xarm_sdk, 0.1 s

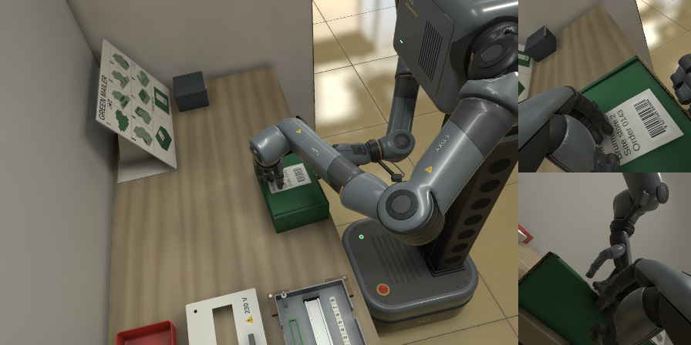R 339 1 859, 74 -10 -67, 67 4 74, 17, tips 17 30 123, 25 64 124, 6 64 124, -14 64 121. L 473 10 893, -10 18 -98, -16 97 20, 24, tips 16 -28 123, 26 -69 125, 6 -67 125, -14 -66 121. Base. Camera 553 726 1776, -3 -65 -76, -98 19 -12
right.set_servo_cartesian([339.3, 0.7, 859.0, 132.0, 5.4, 87.3])
right.set_gripper_position(151)
right.move_thumb(16.8, 30.1, 123.2)
right.move_index(25.0, 63.5, 124.4)
right.move_middle(5.6, 63.7, 124.3)
right.move_ring(-14.1, 63.8, 120.9)
left.set_servo_cartesian([473.2, 10.4, 893.3, 168.7, -3.6, -169.7])
left.set_gripper_position(209)
left.move_thumb(16.4, -27.7, 123.3)
left.move_index(25.5, -68.9, 125.1)
left.move_middle(5.6, -66.6, 124.7)
left.move_ring(-14.3, -66.4, 121.0)
base.move(0.0, 0.0, 0.0)

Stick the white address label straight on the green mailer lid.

right.set_servo_cartesian([350.5, 2.9, 848.1, 132.2, 5.4, 88.0])
right.set_gripper_position(155)
right.move_thumb(16.9, 29.8, 123.2)
right.move_index(24.7, 63.9, 124.5)
right.move_middle(5.6, 63.0, 124.0)
right.move_ring(-14.5, 63.6, 121.0)
left.set_servo_cartesian([473.3, 15.0, 886.8, 167.7, -4.0, -169.8])
left.set_gripper_position(252)
left.move_thumb(16.5, -27.8, 123.4)
left.move_index(25.5, -72.1, 125.3)
left.move_middle(5.6, -72.9, 127.2)
left.move_ring(-14.6, -65.9, 121.0)
base.move(0.1, 0.0, 0.0)
